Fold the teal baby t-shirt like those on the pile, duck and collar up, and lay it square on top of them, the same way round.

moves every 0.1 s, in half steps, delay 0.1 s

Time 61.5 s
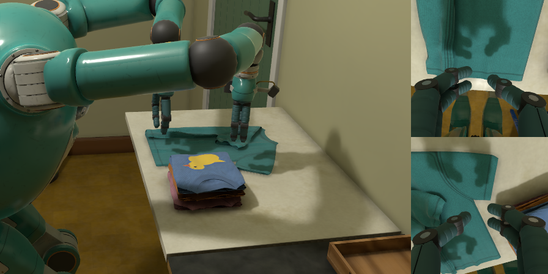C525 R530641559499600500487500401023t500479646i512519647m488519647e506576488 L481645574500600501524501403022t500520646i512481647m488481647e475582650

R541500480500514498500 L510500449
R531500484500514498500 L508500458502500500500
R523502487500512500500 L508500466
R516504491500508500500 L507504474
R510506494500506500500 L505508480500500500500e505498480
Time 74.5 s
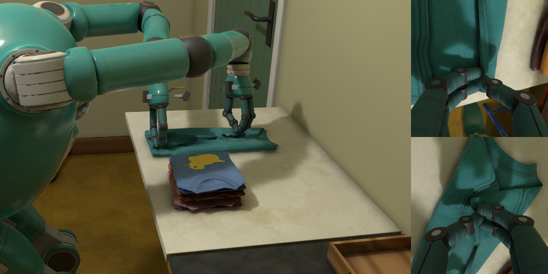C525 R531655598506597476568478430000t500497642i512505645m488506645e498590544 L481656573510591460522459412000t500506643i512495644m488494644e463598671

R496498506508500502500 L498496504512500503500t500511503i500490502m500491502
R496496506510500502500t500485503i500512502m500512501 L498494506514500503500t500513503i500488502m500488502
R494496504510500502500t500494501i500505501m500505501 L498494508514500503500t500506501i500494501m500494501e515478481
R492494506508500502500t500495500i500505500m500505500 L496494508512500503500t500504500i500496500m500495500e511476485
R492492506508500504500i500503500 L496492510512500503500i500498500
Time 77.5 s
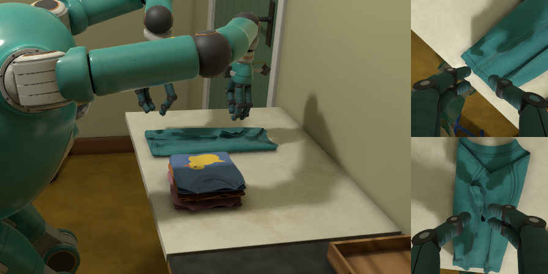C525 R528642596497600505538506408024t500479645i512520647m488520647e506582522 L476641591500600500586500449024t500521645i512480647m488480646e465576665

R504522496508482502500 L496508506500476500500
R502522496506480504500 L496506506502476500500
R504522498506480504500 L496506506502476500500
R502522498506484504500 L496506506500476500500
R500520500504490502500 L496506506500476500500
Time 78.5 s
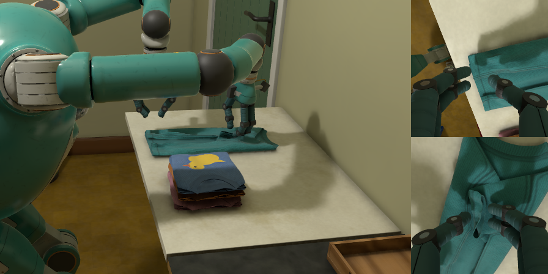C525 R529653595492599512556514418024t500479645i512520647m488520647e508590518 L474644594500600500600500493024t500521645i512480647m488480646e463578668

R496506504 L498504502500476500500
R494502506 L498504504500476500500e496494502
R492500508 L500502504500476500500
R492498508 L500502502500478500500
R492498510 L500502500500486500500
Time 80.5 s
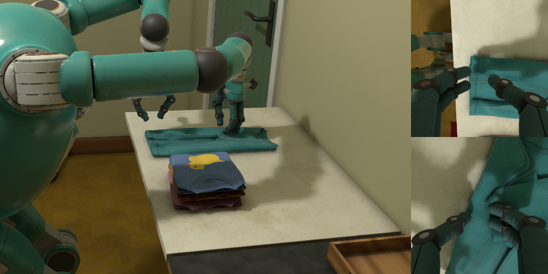C525 R522655605492599512556514418024t500479645i512520647m488520647e506592526 L474646595500600500597500523024t500521645i512480647m488480646e462578669

hold
R500502500
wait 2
R500492500498502498500
R500484500496506498500
R498480500496508498500
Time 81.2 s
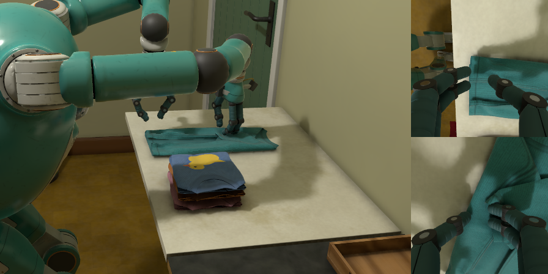C525 R522656605493599511555513418024t500479645i512520647m488520646e506592527 L474646595500600500597500524024t500521645i512480647m488480646e462578669

R498482500496508498500
R500484498496506498500
R500484496496508498500
R500482492496518498500
R497482484496530498500
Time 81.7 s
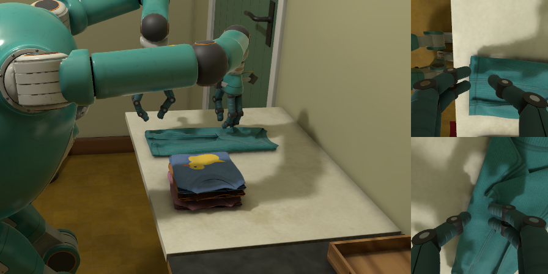C525 R522651604495600508549509414024t500479645i512520647m488520646e505588528 L474646595500600500597500524024t500521645i512480647m488480646e462578669

R495484472496534500500 L500502500
R494484462496536500500
R492482452496536500500
R488484449496534500500
R485486445496534500500
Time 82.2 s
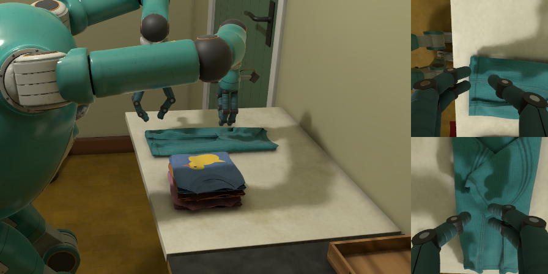C525 R520646596498600505520505402024t500479645i512520647m488520646e507583520 L474647595500600500597500524024t500521645i512480647m488480646e462578669

R483486445496534500500 L500502500
R482488449496534500500
R480490455496536500500
R476492463494536500500e497478472 Le500500500
R475494471496534500500e497480478
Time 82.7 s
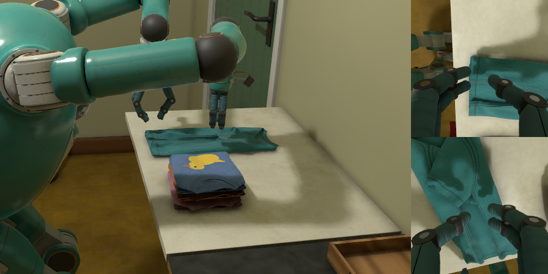C525 R515643581500600502487502401024t500479645i512520647m488520646e508578506 L474647595500600500597500524024t500521645i512480647m488480646e462578669

R471498479498534502500e497486482 L500502502
R467500486498534502500
R461502486498536502500 L500502500
R457502486500536500500
R455504486500534500500
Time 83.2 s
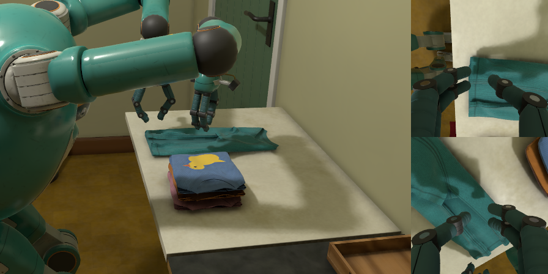C525 R506642576500600500455500411024t500479645i512520647m488520646e507574501 L474647595500600500597500524024t500521645i512480647m488480646e462578669

R453504486500534500500 L500502500
R453506486500536502500
R455506486500536502500 L500502500
R457506488498534500500 L500502500
R459506490498534500500 L500504500
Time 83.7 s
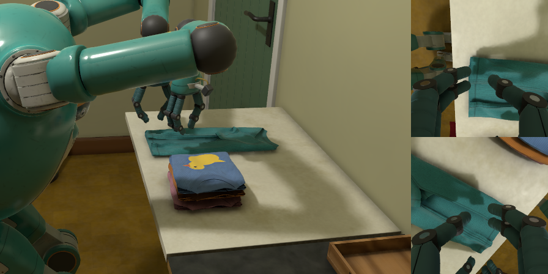C525 R494643572500600500428500430024t500479645i512520647m488520646e506572499 L474647595500600500597500524024t500521645i512480647m488480646e462578669

R466506492500536502500
R474506493500534502500 L500502500
R478508493500526500500 L500502498
R480508495500520500500 L500504498
R482508499500516500500 L500504500
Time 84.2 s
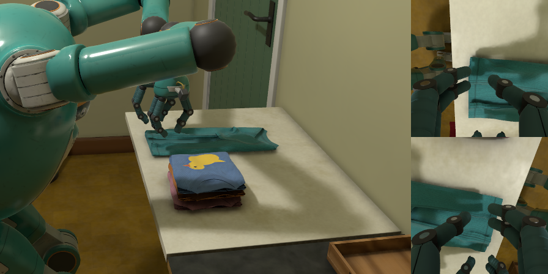C525 R485645569500600500411500455024t500479645i512520647m488520646e506571499 L474648595500600500597500524024t500521645i512480647m488480646e463579669

R484510501500516500500 L502504500
R486512501500516500500e498496510 L502504500
R488514501500516500500 L500504500
R490514502500516500500 L500504500
R492512502500514502500 L500504500
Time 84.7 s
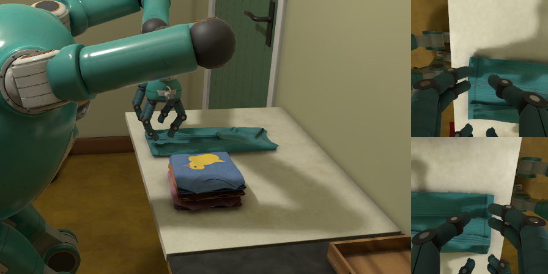C525 R481648569500600500405500470024t500479645i512520647m488520646e506571501 L474649595500600500597500524024t500521645i512480647m488480646e463580668

R496508500500508502500
hold
hold
hold
R500504502 L500504500
R502510502t500499500i500501500m500501500 L502510500t500501500i500499500
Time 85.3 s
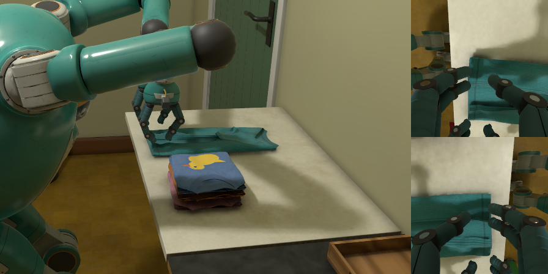C525 R480650569499600500403499476024t500479645i512520647m488520646e506572502 L474650595500600500597500524024t500521645i512480647m488480646e463580668

R502514500500500498500 L502514500
R502514500t500499500i500501500 L502514500498500502500t500501500i500499500m500499500
R500514502t500499500m500501500 L502514500t500501500
R502516502t500499500i500501500m500501500 L502516502t500501500i500499500m500499500
R502516500m500501500 L502518500m500499500
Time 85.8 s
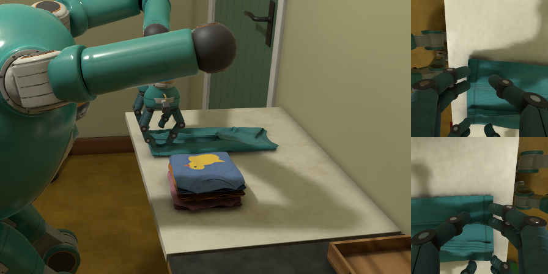C525 R480653570500600500403500476026t500478645i512521647m488521647e507574503 L474653595499600499597501524026t500522645i512479647m488479647e463582669

R502516500 L502516500
R502514500 L504512500
R500510502 L502510500
R500506502
L500502500
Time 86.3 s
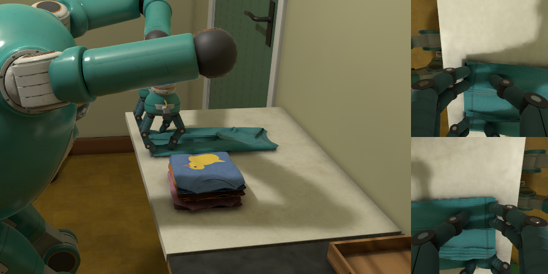C525 R480657570500600500403500476027t500477645i512522647m488521647e507576504 L475657595499600499597501524027t500522645i512478647m488478647e464585669

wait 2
L500502500
R500504500 L500504500
L500506500
R500506500 L500506500
L500506500
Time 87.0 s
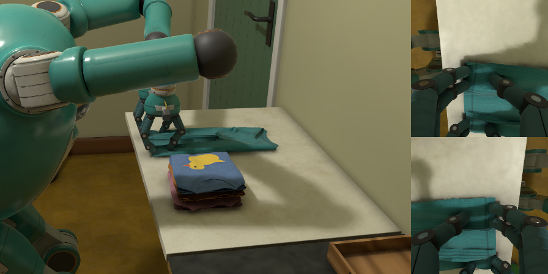C525 R480658570500600500403500476027t500477645i512521646m488521647e507576504 L475658595499600499597501524027t500523645i512478647m488479646e464586668

hold
R502506500 Lm500499501
L502506502
hold
Ri500501501m500501501
Lm500499501
Lt500501500
Rt500499500
hold
Lt500501501m500499502
Rt500503500i500498500m500498500 Lt500498499i500503499m500501500
Rt500508498i500494499m500494499 Lt500491498i500507498m500506499
Rt500512496i500491497m500490497 Lt500485495i500512497m500511497
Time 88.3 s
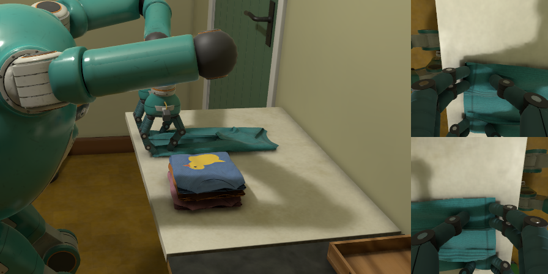C525 R480658570500600500403500476027t500477645i512521646m488521647e508577504 L475658595499600499597501523027t500523645i512479646m488479646e464586669

Rt500511496i500491497m500491497 Li500510497
R500506500t500507498i500494499 L500504500t500489496i500509497m500510497
Rt500502500i500498500m500497500 Lt500497500i500504500m500504500
R500504500t500499501i500500501m500500501 L500504500t500501502i500500501m500501501
Rt500497502i500501502m500501502 Lt500504503i500498502m500499502
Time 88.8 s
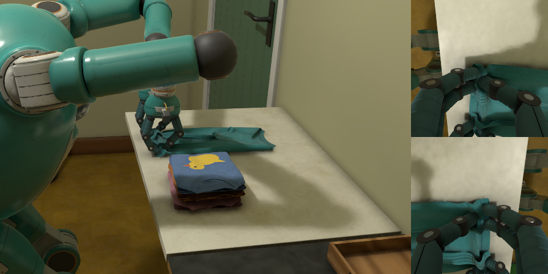C525 R480659570500600500403500476006t500489642i512512644m488512644e508577504 L475659595499600499597501524000t500508641i512491643m488490643e464586668

R502506500t500497502i500502502m500502502 L500506502
Rt500497502 Lt500503502m500498502
Lt500503502i500498501m500497502
hold
Rt500498501m500502501 Lt500504501i500498501
Rt500497501i500503501m500503501 Lt500505501i500497501m500495502
R502506500t500496501i500504502m500505502 Lt500507502i500495501m500494503
Rt500496501i500505502 Li500495501m500493503
Rt500496501i500505502m500505502 Lt500506502m500492503
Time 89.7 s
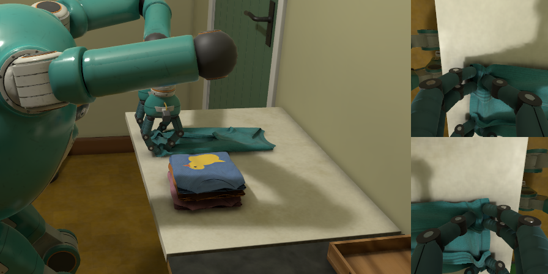C525 R481658570500600500403500476010t500485644i512513645m488513645e508577504 L475659595499600499597501524008t500513644i512487646m488490644e464586669

Rt500496501i500506502m500506502 Lt500506502m500491503
Rt500499501i500503502m500503502 Lt500505502i500501500
R500506498t500501500i500501501m500501501 Li500501500m500493503
Rt500505499i500498500m500498500 L500506502t500503502m500495503
Rt500508497i500496499m500496499 Lt500499500i500503499m500500501
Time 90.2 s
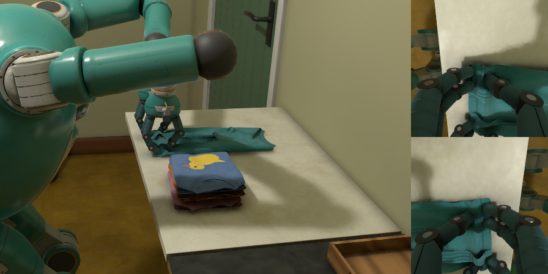C525 R481658570500600501403500476012t500484645i512513645m488513645e508577504 L475659595500600499597501524013t500515644i512484647m488486645e464586669

R500506500t500506498 L500506500t500495498i500505498m500503499
Rt500502499i500499500m500499500 Lt500496499i500504499m500502500
Rt500502500i500499500m500498500 Lt500494498i500505498m500504499
Lt500493497i500506498m500505498
R500506500t500506498i500496499m500495499 Lt500488495i500509497m500509497
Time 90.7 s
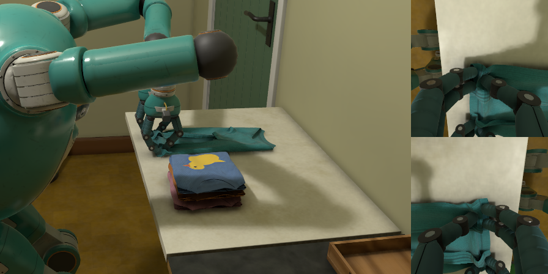C525 R480659570500600500403500476004t500489643i512511644m488510645e508577504 L475659595499600499597501524004t500510643i512490645m488489645e464586668

Rt500509496i500492498m500493498 L500506502t500491496
Ri500493498
R502506500t500506498i500495499m500496499 Lt500495499i500504499m500505499
Rt500504499i500497500m500497500 L502506502t500497500i500503500m500503500
Rt500502499i500499500m500498500 Lt500498500i500502500
R502508500t500501500i500499501m500499501 Lt500499500i500501500m500502500
Rt500500501i500500501m500500501 Lt500501501i500500501m500501501
R502506500t500503499i500498500m500498500 Lt500500501i500501500
Rt500505498i500497499m500496499 Lt500499500m500502500
Rt500510496i500493498m500493498 Lt500495498i500505498m500505499
R502506500t500511495i500492497m500492497 Lt500494497i500506497m500506498
Rt500517491i500487494m500487494 Lt500487494i500511495m500511496
Rt500521488i500484492m500483492 L500506502t500481489i500516492m500517493
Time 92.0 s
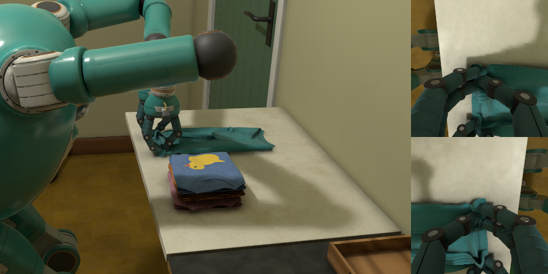C525 R480659570500600500403500476000t500492643i512507644m488507645e508577504 L475659595499600499597501523000t500506643i512494645m488492644e464586669

Rt500521487i500483492 Lt500481489i500516492
Lt500481489i500516492
hold
Li500516492
Lm500517492
hold
Lt500481488
R502498500498502500500 L502498502
R504484500 L502484502502500502500
R504472500498500502500 L504472502
R506466502 L506466500
R508466502500500502500 L508466502500500502500
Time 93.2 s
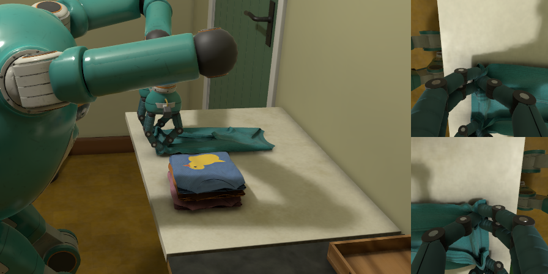C525 R481655570500600499403499477000t500493643i512506644m488506645e507575504 L475656595499600500597501523000t500505642i512495645m488493644e464584668

R510466502 L512468503
R514468503498502502500 L514468503500500502500
R516468505 L514468503500500502500
R516468503500500502500 L516470503500500502500
R518470503 L520470503
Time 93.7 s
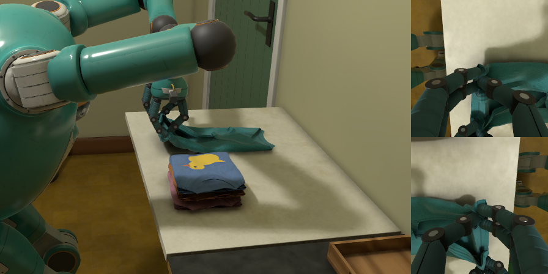C525 R484646571498600499403498477000t500493643i512506644m488506645e506571502 L479646596497600500597503523000t500505642i512495645m488493644e463580669

R522472505500500502500 L522472505500500502500
R524474505 L524474507
R526476505498500502500e496486498 L526474507498500502500e498484498
R528476507 L526476507
R528476507500500502500 L528478507500500502500
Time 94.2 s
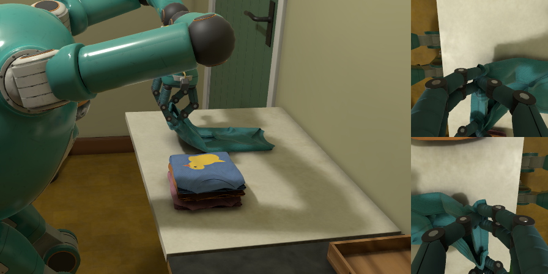C525 R490638572496600498403496477000t500493643i512506644m488506645e505568500 L485639597495600499597505523000t500505642i512495645m488493644e462576668

R530480507 L530480507500500502500
R532480506500500502500 L532480506500500502500
R532482508 L532482506
R534484508500500502500 L534484506500500502500
R536486508 L534486508
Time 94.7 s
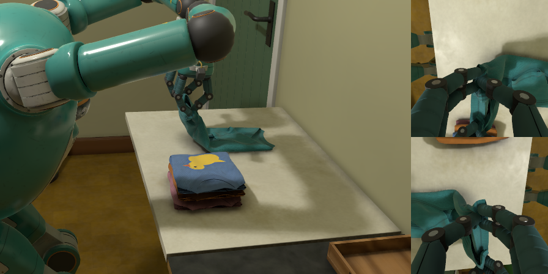C525 R499633574494600498403494477000t500493643i512506644m488506645e505567500 L493633599494600499597506523000t500505642i512495645m488493644e463575667

R528490505 L528490507
hold
hold
R500500500
hold
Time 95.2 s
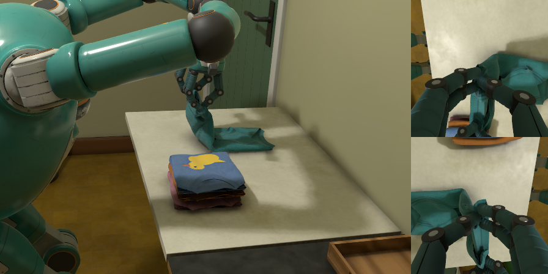C525 R504630575493600498403493477000t500493643i512506644m488506645e505568501 L499631600493600499597507523000t500505642i512495645m488493644e464574665

hold
hold
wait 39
R516494503498498502500 L516492503498500502500
R532488506498498504500 L532486504496500502500
R538490508 L538488506
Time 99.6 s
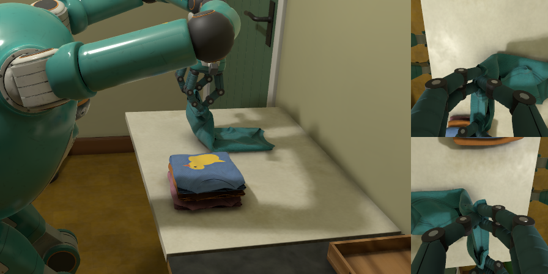C525 R506630575493600498403493477000t500493643i512506644m488506645e505568502 L500630601492600499597508523000t500505642i512495645m488493644e465574665

R539494510500500502500 L538492508
R536496508 L538496508500500502500
R538498508 L538500508
R538502508500500500500 L538502508
R538504508500500502500 L537504510500500502500
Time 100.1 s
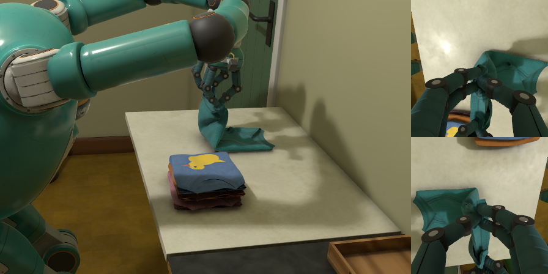C525 R516628578491600498403490477000t500493643i512506644m488506644e506569506 L511628602491600497597510523000t500505642i512495645m488493644e468575661

R536506508 L536506508
R536508506 L536508508
R536510506498500500500 L534510506498500500500
R532512506498500502500 L534512508498500502500
R532514508 L534514508
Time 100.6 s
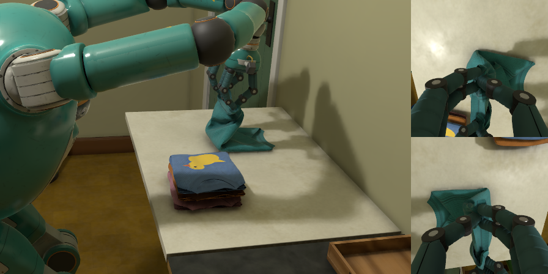C525 R526630579489599497403489477000t500493643i512506644m488506644e506573511 L521630604489599497597511523000t500505642i512495645m488493644e471577656

R532514506 L532516506
R530516507500500502500 L530518507500500502500
R528520507 L528518507
R526522507 L526520507
R526522505500500500500 L526522505500500500500
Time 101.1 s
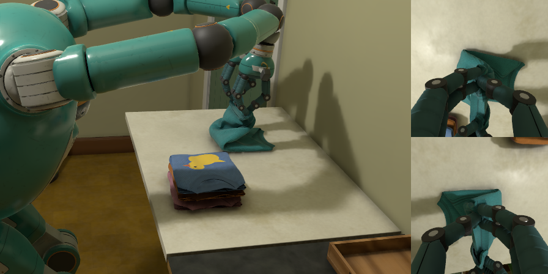C525 R535634581487599497404486477000t500493643i512506644m488506644e506577518 L530634606487599497596514523000t500505642i512495645m488493644e475581650

R524524505 L524524505
R520524503498500502500 L520524503500500502500
R512516503 L512516503
hold
hold
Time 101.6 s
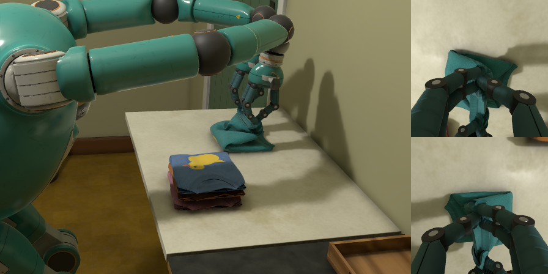C525 R541640583485599496404485477000t500493643i512506644m488506644e505582524 L535640608486599496596515523000t500505642i512495645m488493644e478584645

hold
hold
hold
hold
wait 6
R488482497502500498500 L488482497
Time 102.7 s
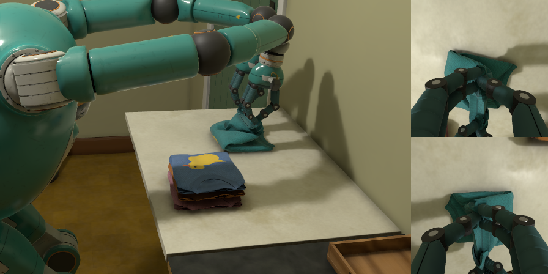C525 R541640583486599496404485477000t500493643i512506644m488506644e505582524 L535640608486599497596514523000t500505642i512495645m488493644e478584645

R474466495 L474464495500500498500
R468460494502500496500 L468458494500500496500
R468464494502500496500 L468466494500498496500
R470470493 L470472493502498496500e485476525
R468474494502500498500 L470476491
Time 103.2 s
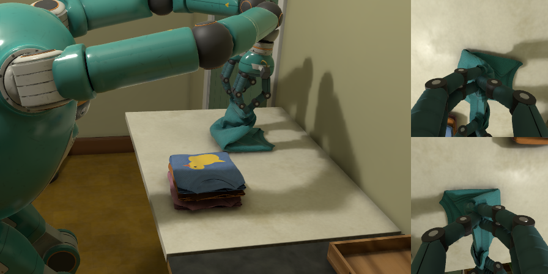C525 R534631581489599498403489477000t500493643i512506644m488506644e506576517 L528632606489599497596512524000t500505642i512495645m488493644e474580651

R466478492 L466478492500500498500
R464482492500500498500 L462482492500500498500
R462484492500500496500e495474476 L462484492500500498500
R462486492 L464486492500500498500
R464490492500500498500 L466490492502500498500
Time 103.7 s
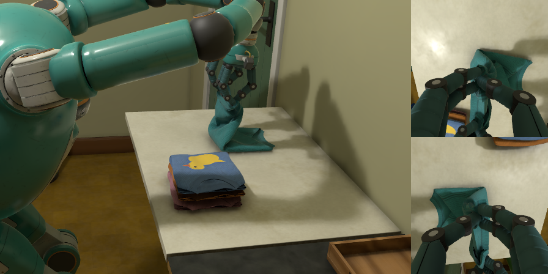C525 R524626579492600498403492476000t500493643i512506644m488506644e505570509 L518627604492600497597509524000t500505642i512495645m488493644e470576657

R468494494 L468492492502500498500e487484513
R470500493 L470500493500500498500
R474502493500500500500 L472504493
R476506495 L474508495
R478510495502500498500 L478510495500500500500
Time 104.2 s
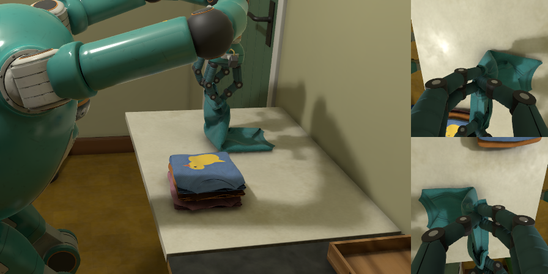C525 R515626577494600498403493476000t500493643i512506644m488506644e505567505 L510626602494600498597507524000t500505642i512495645m488493644e467573661

R482514497 L482512497500500498500
R486514497 L488514497
R492514498 L492514498
R496512500m500484492 L496514500
R498514500 L498512500
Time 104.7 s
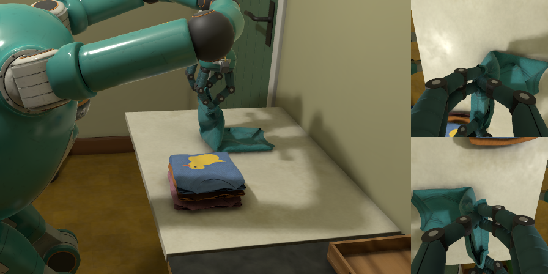C525 R511629576495600499403495476000t500493643i512506644m488506644e505568503 L506629601495600498597506524000t500505642i512495645m488493644e465574664

R498514500 L498512500
L500508500
R500502500
hold
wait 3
R500500500500500498500
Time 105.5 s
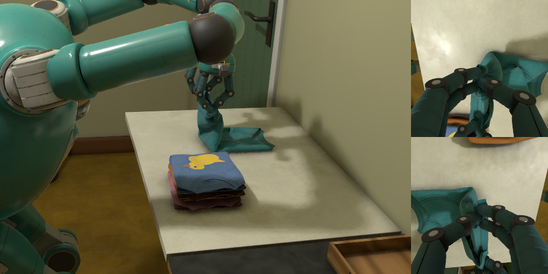C525 R511631576494600499403494476000t500493643i512506644m488506644e505569503 L506631601495600498597506524000t500505642i512495645m488493644e465575664

hold
hold
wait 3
R502500500 L502500500
R514500503500500502500 L512502501
R526502505 L524502505502502502500
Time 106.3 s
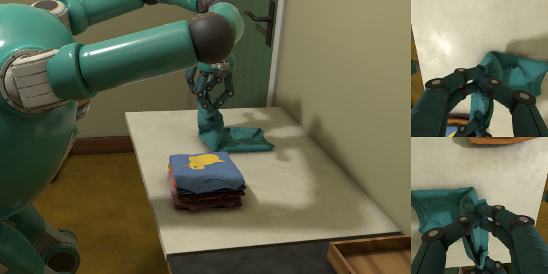C525 R512631576495600499403495476000t500493643i512506644m488506644e505569503 L506631601495600498597506524000t500505642i512495645m488493644e465575664

R530504507498500502500 L530504507
R530504507498500502500 L532504506500500502500
R528506507498500502500 L528506507500500502500
R528508505498500502500 L526508507500500502500
R528508505 L526510505500500502500
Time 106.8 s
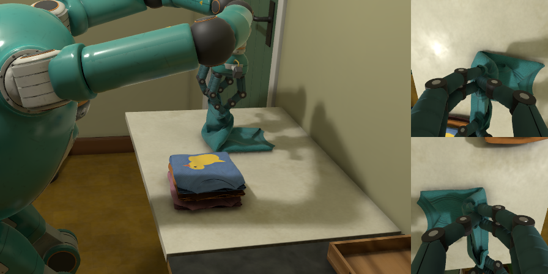C525 R520632578493600498403492476000t500493643i512506644m488506644e506571506 L514633603492600499597508523000t500505642i512495645m488493644e468577660

R526510505500500502500 L526510505498500502500
R524514505500500502500 L526514505498500502500
R524518505500500502500 L524518507500500502500
R522522505500500502500 L522520507500500502500
R522524505498500502500 L522522505500500502500
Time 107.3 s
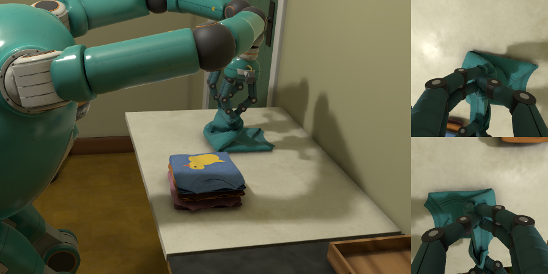C525 R527636580490599498403490476000t500493643i512506644m488506644e507575510 L521637605490599498597510523000t500505642i512495645m488493644e471580657

R522522505498500502500 L522524505500500502500
R522522505500500502500 L522524503498500502500
R522522503500502502500 L522522503498500502500
R520522505500500502500 L522520505500500502500
R520520505500500502500 L522520505500500502500
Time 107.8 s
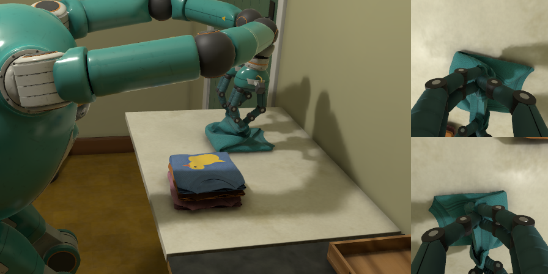C525 R533643581488599497404487477000t500493643i512506644m488506644e507580515 L527643606487599497596513523000t500505642i512495645m488493644e474584653

R522520505 L522520505500500502500
R524520503498500502500 L522520503500500502500
R522520503 L522520503
R522520505500500502500 L522520505498500502500
R520518505 L520518505
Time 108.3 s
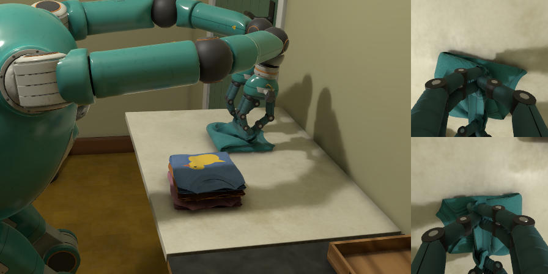C525 R539648582485599496404485477000t500493643i512506644m488506644e507584521 L534648607485599497596515523000t500505642i512495645m488493644e477588647

R518516503500500502500 L518516503500500502500
R516514503 L516514503
R512512503 L514512503
R510512502 L512512503
R510510502 L510510502
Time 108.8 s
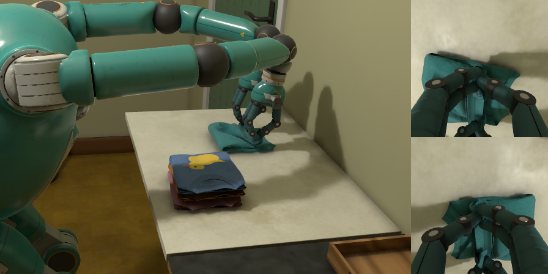C525 R543652583484599496404483477000t500493643i512506644m488506644e505589527 L538652608484599497596517523000t500505642i512495645m488493644e480591642

R508508502 L508508502
hold
hold
hold
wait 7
R502502500498500502500t500520489i500486493m500485493 L502500500498500502500t500482489i500515492
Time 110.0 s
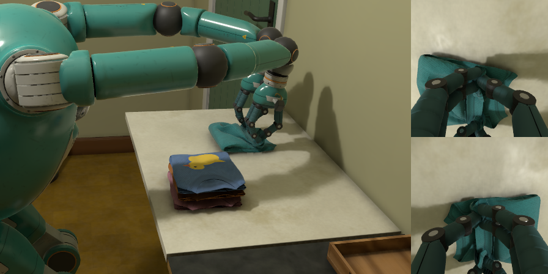C525 R544653583484599496404484477000t500493643i512506644m488506644e505590529 L539654608484599497596516523000t500505642i512495645m488493644e480592640

Rt500511494i500492496m500492496 L504502500t500490494i500508496m500509496
R502502502500500498500t500498500i500503501m500503500 L504502502500500498500t500503500i500497500m500498500
R506498502502500496500t500491502i500509502m500509502 L504498502t500510503i500491502m500493502
R508496502502500494500t500486502i500514502m500514502 L506496502502500494500t500516503i500486502m500487502
R508496502502500494500t500490502i500509502m500509502 L508496502502500494500t500511503i500491502m500491502
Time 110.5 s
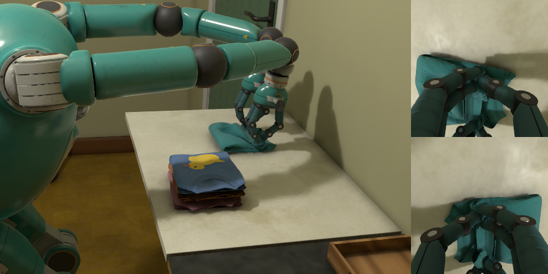C525 R545653583485599496404484477001t500490643i512509645m488509645e505590530 L540654608484599496596516523000t500508643i512492645m488491645e480592640

R506496502502500494500t500493501i500507501m500507501 L506494502502500494500t500508501i500492501m500492501
R504494502502500494500 L504492500502500494500t500503500i500496500m500496500
R500492500502500494500 L502490500502500492500m500498500
R500488500502500492500 L500490500502500492500i500499500
R500484500502500490500 L498486500502500492500
